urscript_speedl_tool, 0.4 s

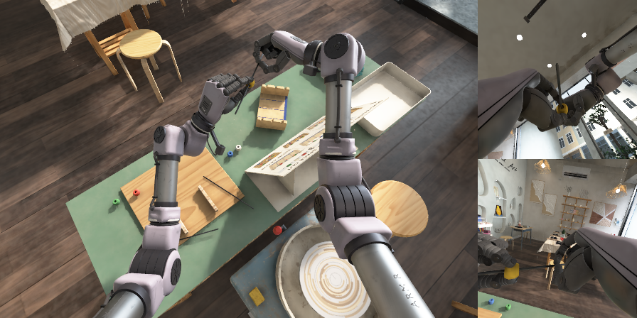R 52 453 503, -66 75 9, -44 -48 76, 0, tips 15 40 108, 21 52 109, 5 44 67, -12 42 59, -27 39 54. L 21 446 427, 76 -1 64, 0 100 1, 9, tips 15 -28 124, 21 -59 126, 5 -44 65, -12 -42 58, -28 -39 53. Base. Head 0 65. Camera 806, 0 90 43, 100 0 0

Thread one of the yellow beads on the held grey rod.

speedl(in_tool([0.000, 0.000, 0.000, 0.00, 0.00, 0.00]), a=5) # right
rq_move(255) # right
set_thumb([0.000, 0.000, 0.000]) # right
set_index([0.000, 0.000, 0.000]) # right
set_middle([0.000, 0.000, 0.000]) # right
set_ring([0.000, 0.000, 0.000]) # right
set_little([0.000, 0.000, 0.000]) # right
speedl(in_tool([-0.055, 0.000, 0.096, -0.02, 0.01, 0.00]), a=5) # left
rq_move(255) # left
set_thumb([-0.001, -0.003, -0.001]) # left
set_index([-0.001, 0.003, -0.002]) # left
set_middle([0.000, -0.001, -0.006]) # left
set_ring([0.000, -0.002, -0.002]) # left
set_little([0.000, -0.001, -0.002]) # left
set_base([0.000, 0.000, 0.000])
set_head([0.00, 0.00])
